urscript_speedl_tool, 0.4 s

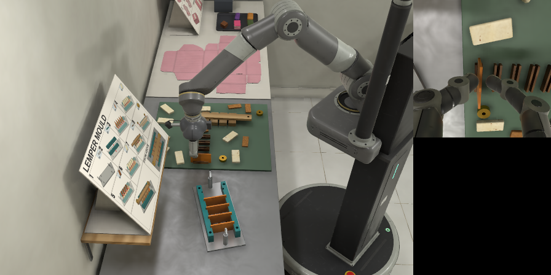R -66 1194 1225, 1 100 5, 6 -5 100, 10, tips 0 -17 176, 30 125 156, 0 16 178, -30 122 159. Base. Camera 1269, -1 68 74, 100 2 0

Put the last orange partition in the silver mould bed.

speedl(in_tool([0.000, -0.003, 0.027, 0.00, 0.00, 0.00]), a=5)
rq_move(238)
set_thumb([0.000, 0.000, 0.000])
set_index([0.000, 0.000, 0.000])
set_middle([0.000, 0.000, 0.000])
set_ring([0.000, 0.000, 0.000])
set_base([0.000, 0.000, 0.000])
